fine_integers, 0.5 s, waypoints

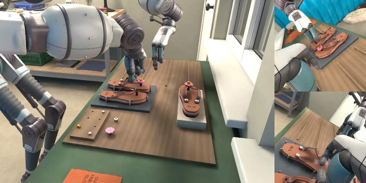R 685 -133 90, 0 0 -100, 13 99 0, 1, tips 24 43 133, 28 74 134, 9 54 89. L 752 67 101, 1 -1 -100, 13 99 -1, 47, tips 21 -12 154, 21 -104 155, 9 -54 93. Base. Camera 880 -909 464, -21 86 -47, 97 23 0
68478,-13327,9017,1994,31351,-73,93,2413,4267,13284,2763,7393,13420,883,5407,8851,75210,6676,10120,2000,31272,-135,4713,2137,-1167,15366,2115,-10397,15458,890,-5443,9277,0,0,0

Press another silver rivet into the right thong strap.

63797,-23969,8708,5756,30931,16,947,2394,3679,13389,2644,7946,13507,883,5423,9287,75189,6670,10118,2000,31270,-122,4756,2137,-1135,15363,2191,-10410,15462,891,-5444,9289,-4,4,0
